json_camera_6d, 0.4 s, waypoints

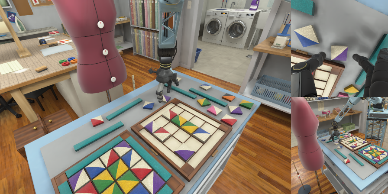R 116 -17 894, 5 81 58, 53 -52 67, 84, tips 0 -55 176, 30 121 160, 0 52 178, -30 124 157. Base. Camera 563, -5 -81 -58
{"arm": {"position": [0.116, -0.017, 0.894], "rotation": [-0.847, -0.274, 0.456, 0.529, -0.518, 0.672], "gripper": 0.084, "thumb": [0.000, -0.055, 0.176], "index": [0.030, 0.121, 0.160], "middle": [0.000, 0.052, 0.178], "ring": [-0.030, 0.124, 0.157]}, "base": [0.000, 0.000, 0.000]}

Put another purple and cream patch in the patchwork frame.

{"arm": {"position": [0.117, -0.003, 0.903], "rotation": [-0.847, -0.274, 0.456, 0.529, -0.518, 0.672], "gripper": 0.052, "thumb": [0.000, -0.037, 0.176], "index": [0.030, 0.125, 0.156], "middle": [0.000, 0.035, 0.178], "ring": [-0.030, 0.124, 0.157]}, "base": [0.000, 0.000, 0.000]}
